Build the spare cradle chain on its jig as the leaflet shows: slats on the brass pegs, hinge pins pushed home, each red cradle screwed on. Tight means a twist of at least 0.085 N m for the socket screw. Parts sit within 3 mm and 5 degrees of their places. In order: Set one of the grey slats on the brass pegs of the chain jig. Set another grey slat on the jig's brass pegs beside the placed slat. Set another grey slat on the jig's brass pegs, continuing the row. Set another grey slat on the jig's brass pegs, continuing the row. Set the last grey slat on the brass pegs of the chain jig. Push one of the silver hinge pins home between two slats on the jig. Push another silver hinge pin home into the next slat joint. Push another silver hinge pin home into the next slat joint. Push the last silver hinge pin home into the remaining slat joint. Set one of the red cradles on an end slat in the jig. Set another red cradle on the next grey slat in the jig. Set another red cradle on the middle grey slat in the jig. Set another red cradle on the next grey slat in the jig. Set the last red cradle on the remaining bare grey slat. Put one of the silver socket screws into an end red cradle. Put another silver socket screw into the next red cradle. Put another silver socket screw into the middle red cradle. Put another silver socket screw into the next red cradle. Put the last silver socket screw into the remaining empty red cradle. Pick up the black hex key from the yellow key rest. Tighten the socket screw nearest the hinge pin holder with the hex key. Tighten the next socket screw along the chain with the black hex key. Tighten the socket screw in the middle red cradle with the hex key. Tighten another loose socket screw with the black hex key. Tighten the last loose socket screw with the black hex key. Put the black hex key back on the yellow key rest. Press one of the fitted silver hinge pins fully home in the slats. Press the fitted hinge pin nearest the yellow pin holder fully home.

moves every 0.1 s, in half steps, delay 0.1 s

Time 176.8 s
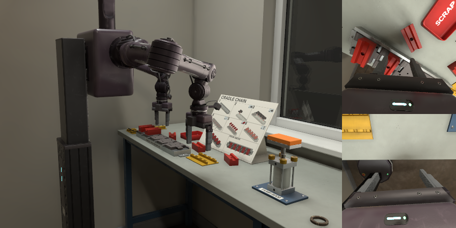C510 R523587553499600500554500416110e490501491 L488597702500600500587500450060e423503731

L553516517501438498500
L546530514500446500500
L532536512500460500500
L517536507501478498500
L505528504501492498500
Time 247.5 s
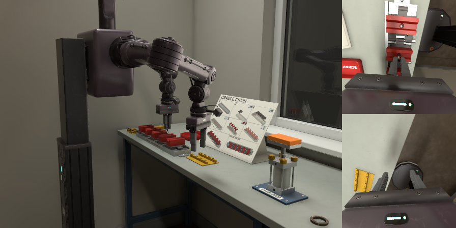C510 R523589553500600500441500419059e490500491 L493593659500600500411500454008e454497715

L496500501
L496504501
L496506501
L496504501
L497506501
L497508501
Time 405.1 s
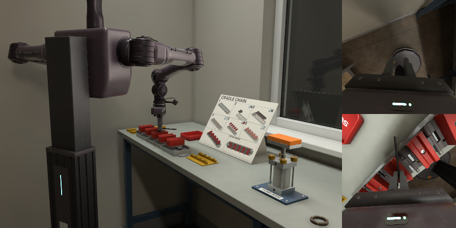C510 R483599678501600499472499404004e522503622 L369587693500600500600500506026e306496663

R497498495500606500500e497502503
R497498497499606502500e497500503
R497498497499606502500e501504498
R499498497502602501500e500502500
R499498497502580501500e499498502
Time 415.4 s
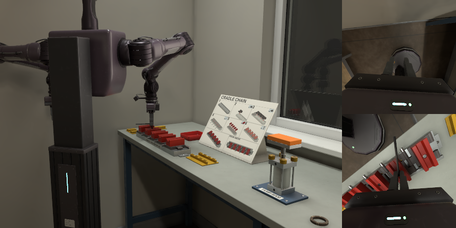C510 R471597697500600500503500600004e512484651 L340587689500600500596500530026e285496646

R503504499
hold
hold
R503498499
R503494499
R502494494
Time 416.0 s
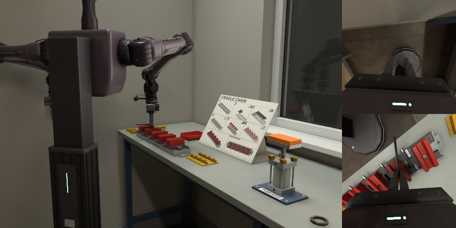C510 R471597697500600500503500600004e512485651 L340587689500600500596500530026e285496646

R503496490
R502500492
R501504496
R501506498
hold
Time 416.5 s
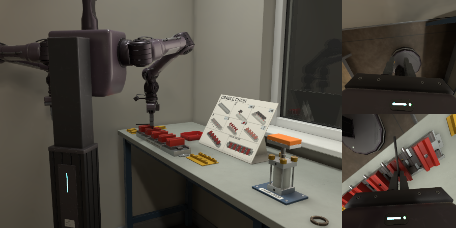C510 R471597696500600500504500600004e513484651 L340586689500600500596500530026e285496646

hold
R503498499
R503494499
R501494503
R501496504
R499500502
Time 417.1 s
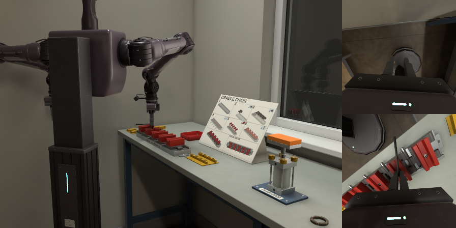C510 R471597697500600501504499600004e513484651 L340587690500600500596500530026e285496646

R501504498
R501504496
R501504496
hold
hold
R501498498
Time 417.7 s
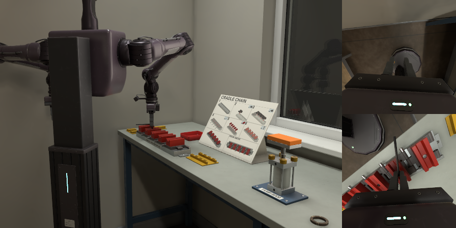C510 R471597697500600501503499600004e512485651 L340587689500600500596500530026e285496646

R503494497
R504494495
R502496492
R502500492
R501504496
R501506498
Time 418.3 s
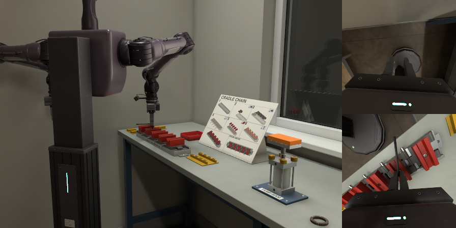C510 R471597697500600501503499600004e513484651 L340587689500600500596500530026e285496646

hold
hold
R503498499
R501494498
R499494497
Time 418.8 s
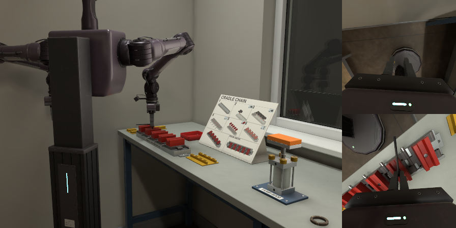C510 R471597697500600500503500600004e513485651 L340587690500600500596500530026e285496646

R497496497
R497500497
R499504497
R501506498
hold
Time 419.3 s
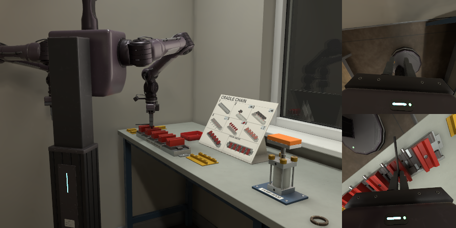C510 R470597697500600500503500600004e512485651 L339587689500600500596500530026e285496646

hold
R503498499
R503494499
R506494500
R508496500
R506500500
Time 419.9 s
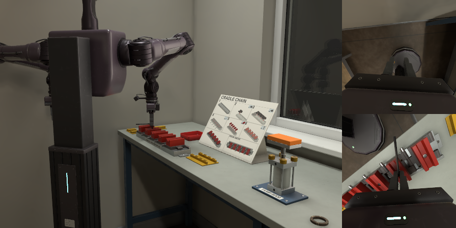C510 R471597697500600500503500600004e513484651 L340587690500600500596500530026e285496646

R503504499
R501506496
R501504498
hold
hold
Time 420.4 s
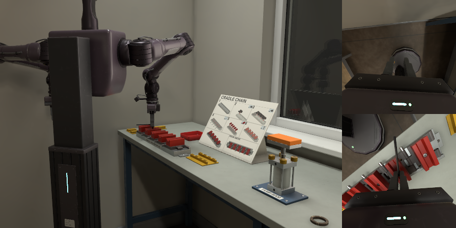C510 R472598697500600500503500600004e513485651 L340587690500600500596500530026e285496646

hold
R501500496
R501502496
hold
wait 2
R501500498500544500500
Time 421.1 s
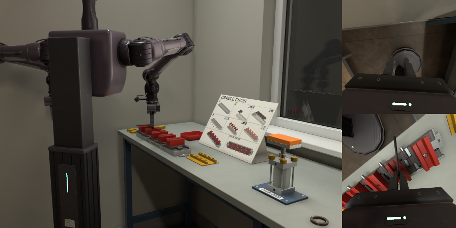C510 R472598697500600501503499600004e513485651 L340587690500600500596500530026e285496646

R501498498500590500500
R501498498500606500500e507526498
R503498499500608500500
R503498499500608500500
R503498499500608500500
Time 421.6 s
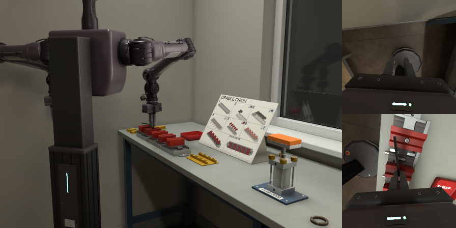C510 R472598698500600500577499563004e515491650 L340587690500600500596500530026e285496646

R503498499502608501500
R503500497502608501500e508522496
R503498497499608502500
R501498496499608502500
R501498496500608500500
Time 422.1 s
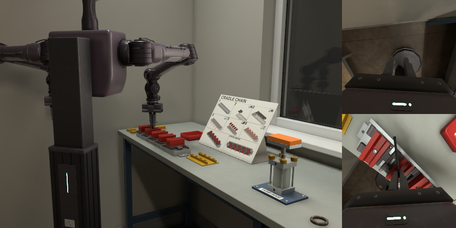C510 R473598698500600500594500466004e517498648 L340587690500600500596500530026e285496646

R502498494500606500500
R502500494500608500500e501520496
R499500496500608500500e498512499
R499498496500606500500e497496503
R499498496499608502500
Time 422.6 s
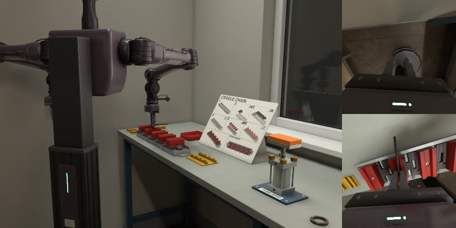C510 R473598697501600500519500402004e518503646 L340586690500600500596500530026e285496646

R499498496499608502500e500500500
R499500496500608500500
R497498495500608500500e497500503
R499498496502608501500e499492502
R499498496502608501500
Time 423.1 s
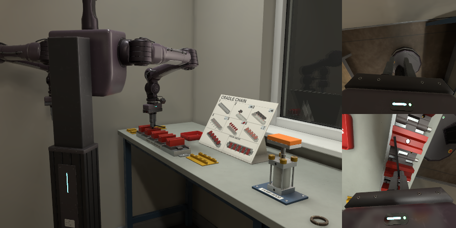C510 R473598697501600499426500433004e519503646 L340587690500600500596500530026e285496646

R499498497500608500500e497506501
R499500497499608502500e497500503
R499498497500602500500
R499498497502580501500
R501498498502554501500
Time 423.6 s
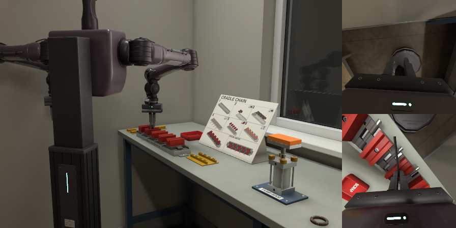C510 R472598697500600499401500517004e519504646 L340587689500600500596500530026e285496646

R501492498500526500500
R501486498500500500500
R501488498500458500500
R503494497500416500500e499480504
R503498497499398502500
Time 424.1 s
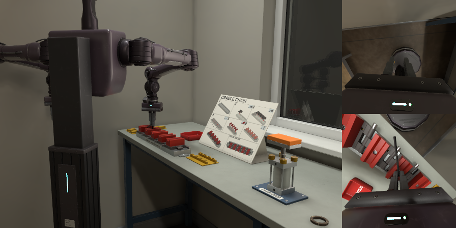C510 R472596697500600499402500520004e519505646 L339587689500600500596500530026e285496646

R503498497499396502500
R503500499500396500500e493480508
R503500499500396500500
R504498499500396500500e491474510
R503498497500396500500
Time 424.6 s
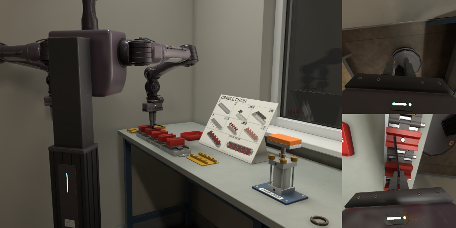C510 R472597697500600499430499428004e518499647 L340587690500600500596500530026e285496646

R503498499502396501500
R502500501502396501500
R502500501500396500500
R500498500500396500500
R500498500500396500500
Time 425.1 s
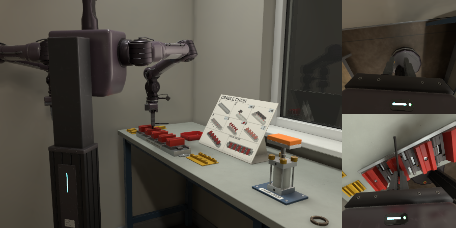C510 R473597697500600500512500401004e517493649 L340587689500600500596500530026e285496646

R500498500500396500500
R501500498500396500500e489474507
R499500497502396501500
R499498497502396501500
R499498497500396500500
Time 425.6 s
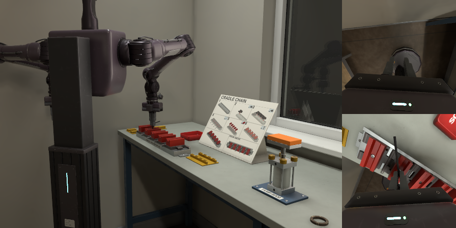C510 R472597698501600500594500466004e514487650 L340587690500600500596500530026e285496646

R501498498500396500500e487488508
R499498497500396500500e492496506
R499500497500396500500e497504503
R499500496500396500500e503506499
R501498496499396502500
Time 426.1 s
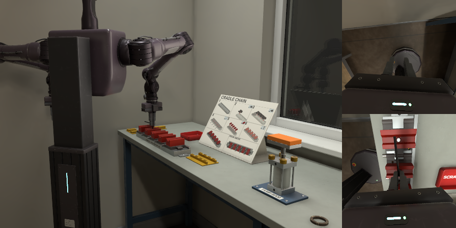C510 R472597698500600501580499560004e512484651 L340587690500600500596500530026e285496646

R501498496499396502500e497496501
R499498496500396500500e502508501
R499500496500400500500
R501500496500422500500
R501498496500448500500
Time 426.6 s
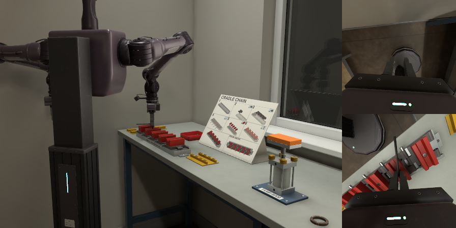C510 R471597697499600500497500600004e512483651 L340587690500600500596500530026e285496646

R501498496500474500500
hold
hold
R503502499
hold
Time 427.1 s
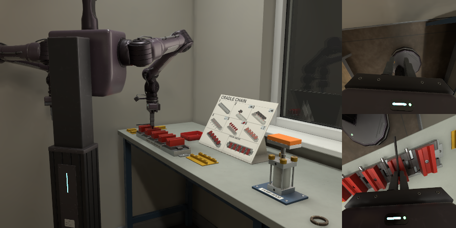C510 R472597697500600500480500598004e511482652 L340587690500600500596500530026e285496646

R501504498
R501504496
R501506496
R503506499
hold
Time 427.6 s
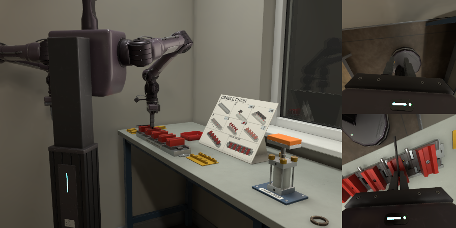C510 R472598697500600500480500598004e511483652 L340587690500600500596500530026e285496646

hold
hold
R503500499502542501500
R503500499502588501500
R503500499500604500500
R503500499500604500500
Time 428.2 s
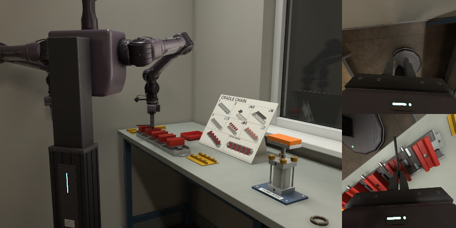C510 R472598697499600500502500600004e513485651 L339587690500600500596500530026e285496646

R503500499500602500500
R503500499500604500500
R503500499500604500500
R503500499500604500500
R503500497500604500500e503518497
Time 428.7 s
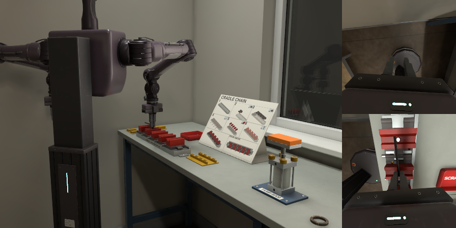C510 R472598698500600501590500544004e516493649 L340587690500600500596500530026e285496646

R503500497500604500500
R501500496500602500500
R501500496500602500500
R501500496500604500500
R501500496500604500500
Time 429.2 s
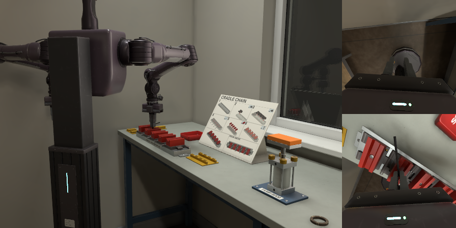C510 R473598698501600500591499458004e518500648 L340587690500600500596500530026e285496646

R501500496500604500500
R501500496500604500500e501506498
R501500496502604501500e499494502
R499500496502602501500
R499500496500604500500e497500503
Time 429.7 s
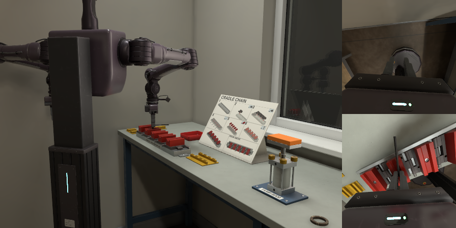C510 R473598697501600500504500400004e518503646 L340587689500600500596500530026e285496646

R499500496499604502500
R499500496499604502500e500496500
R499500496500604500500e500496500
R499500496500604500500
R499500497500604500500e497500503
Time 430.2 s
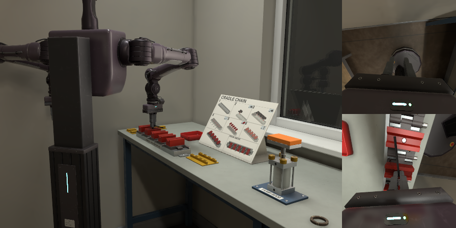C510 R473598697500600499419500442004e519503646 L340587690500600500596500530026e285496646

R499500497500604500500
R499500497500598500500e497510501
R501500498502578501500
R501498498502552501500
R501492498500526500500
